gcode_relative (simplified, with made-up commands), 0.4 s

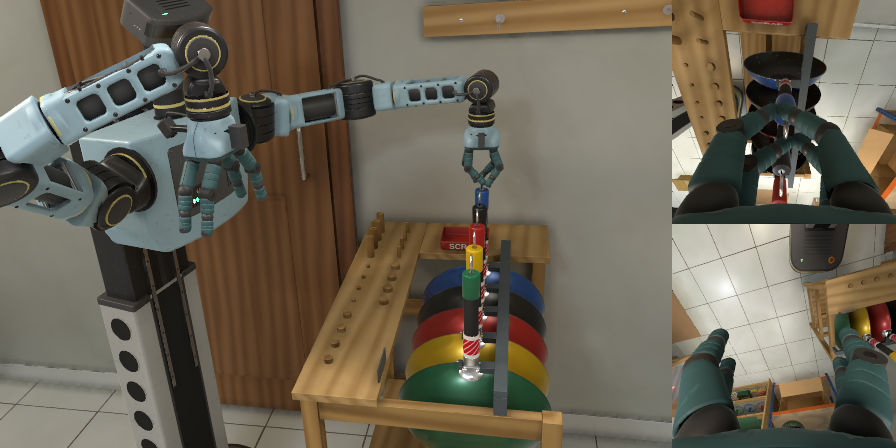R 369 -272 494, 0 0 -100, 0 100 0, 112, tips 19 -66 131, 19 66 131, -19 66 131, -19 -66 131. L 513 506 267, 0 0 -100, 96 28 0, 0, tips 22 -1 129, 19 -12 134, -19 4 127, -19 17 132. Base. Camera 946 -973 847, -45 80 -40, 88 46 -8

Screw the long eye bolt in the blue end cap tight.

T1 G91 G1 X0.7 Y0.5 Z-0.1
T2 G91 G1 X0.6 Y0.6 Z-0.6 A0.1 B0.1 C-12.5 S0.1
T2 M100 (ring) 0.0 -0.5 0.7
